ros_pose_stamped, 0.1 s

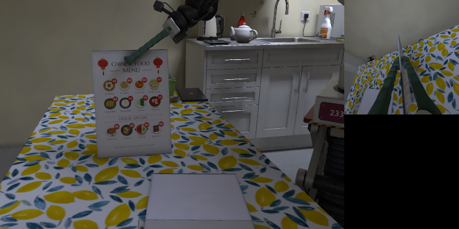R 391 -563 267, 70 -46 -55, -67 -69 -27, 3. Camera 1047 22 395, -78 -53 -32, -56 83 0
pose: {position: {x: 0.3909, y: -0.5630, z: 0.2673}, orientation: {x: 0.790, y: -0.388, z: 0.471, w: 0.063}}
gripper: {position: 0.0027}

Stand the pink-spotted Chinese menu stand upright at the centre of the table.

pose: {position: {x: 0.3881, y: -0.5605, z: 0.2651}, orientation: {x: 0.791, y: -0.387, z: 0.469, w: 0.064}}
gripper: {position: 0.0397}
